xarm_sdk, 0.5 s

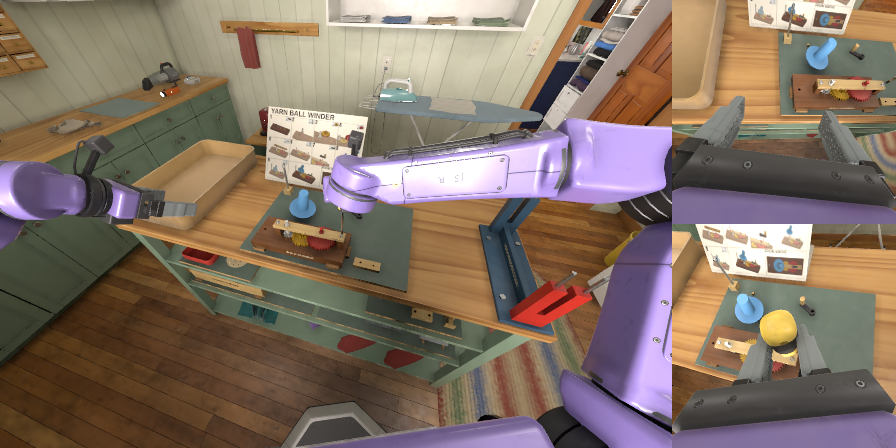R 559 -72 259, 75 -2 -66, -3 -100 1, 33. L 551 312 267, 64 -38 -67, -53 -85 -1, 94. Base. Head -6 46. Camera 130 -8 594, 69 -8 -72, -11 -99 0
right.set_servo_cartesian([558.7, -72.4, 258.7, 179.4, -48.8, -1.1])
right.set_gripper_position(294)
left.set_servo_cartesian([551.5, 312.3, 266.9, -179.1, -47.9, -32.4])
left.set_gripper_position(850)
base.move(0.0, 0.0, 0.0)
head.move(-6.2, 45.8)

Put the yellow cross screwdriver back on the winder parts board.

right.set_servo_cartesian([563.1, -64.5, 276.0, 179.4, -48.8, 1.2])
right.set_gripper_position(0)
left.set_servo_cartesian([551.6, 312.1, 266.7, -179.1, -47.9, -32.4])
base.move(-0.1, 0.0, 0.0)
